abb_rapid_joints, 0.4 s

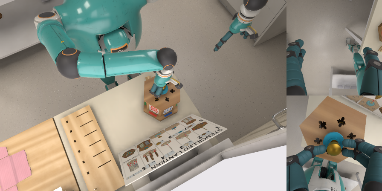R joints 124 27 -91 78 -63 81 -42, 443 72 1057, 0 0 -100, 42 -91 0, 31, tips 0 -25 130, 12 23 131, -12 23 131. L joints 92 96 -65 97 -73 101 -65, 416 433 1107, 0 0 -100, 0 -100 0, 126, tips 0 75 145, 12 -74 147, -12 -74 147. Torso joints 474. Base. Camera 733 -149 1885, -33 15 -93, 47 88 -3
T_ROB_R: MoveAbsJ [123.6,26.7,-91.1,78.3,-62.6,81.1,-41.9], vmax, fine, tool0;
T_ROB_R: g_MoveTo 31.4;
T_ROB_R: Set_thumb [0.0,-25.2,129.7];
T_ROB_R: Set_index [11.5,23.4,130.6];
T_ROB_R: Set_middle [-11.5,23.3,131.1];
T_ROB_L: MoveAbsJ [92.3,96.2,-65.0,97.3,-73.2,101.1,-65.0], vmax, fine, tool0;
T_ROB_L: g_MoveTo 126.1;
T_ROB_L: Set_thumb [0.0,75.1,145.4];
T_ROB_L: Set_index [11.5,-74.1,146.5];
T_ROB_L: Set_middle [-11.5,-74.1,146.5];
Set_torso [474.5];
Set_base [0.0,0.0,0.0];

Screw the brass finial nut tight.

T_ROB_R: MoveAbsJ [119.7,26.6,-84.8,78.6,-68.3,85.3,-92.8], vmax, fine, tool0;
T_ROB_R: Set_thumb [0.0,-25.1,129.7];
T_ROB_R: Set_index [11.5,23.0,130.6];
T_ROB_R: Set_middle [-11.5,22.9,131.0];
T_ROB_L: MoveAbsJ [92.4,96.3,-64.9,97.3,-73.2,101.3,-65.0], vmax, fine, tool0;
Set_base [-0.1,0.1,0.0];
